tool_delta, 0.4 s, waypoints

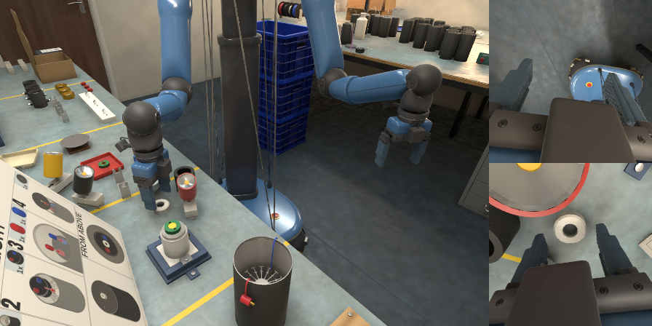R -229 516 615, 0 100 0, -28 0 -96, 65. L 421 467 708, 0 100 0, -99 0 -13, 94. Base. Camera 560, 0 56 83, 100 1 0

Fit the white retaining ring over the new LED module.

R501500527500500499500 L500500500 B500500500
